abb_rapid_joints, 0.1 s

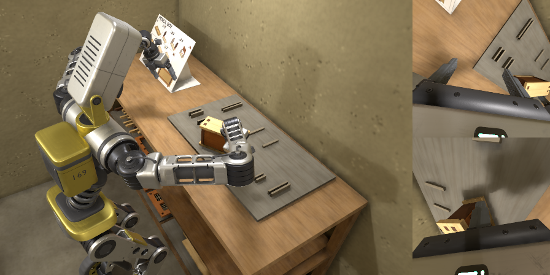R joints 106 50 -116 104 -101 57 138, 523 -216 81, 40 8 -91, -90 -18 -41, 0. L joints 90 59 -71 99 -94 86 58, 518 277 206, 38 -15 -91, 27 -93 27, 99. Torso joints 365. Base. Camera -267 -839 1014, 52 55 -65, 75 -66 5
T_ROB_R: MoveAbsJ [105.9,49.5,-116.0,104.2,-101.4,56.9,137.6], vmax, fine, tool0;
T_ROB_R: g_MoveTo 0.0;
T_ROB_L: MoveAbsJ [89.5,59.4,-70.6,99.1,-94.5,85.8,58.0], vmax, fine, tool0;
T_ROB_L: g_MoveTo 99.4;
Set_torso [364.7];
Set_base [0.0,0.0,0.0];

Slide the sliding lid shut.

T_ROB_R: MoveAbsJ [108.2,53.5,-115.4,106.6,-99.8,59.0,135.1], vmax, fine, tool0;
T_ROB_R: g_MoveTo 0.3;
T_ROB_L: MoveAbsJ [89.5,59.4,-70.6,99.2,-94.4,85.8,58.0], vmax, fine, tool0;
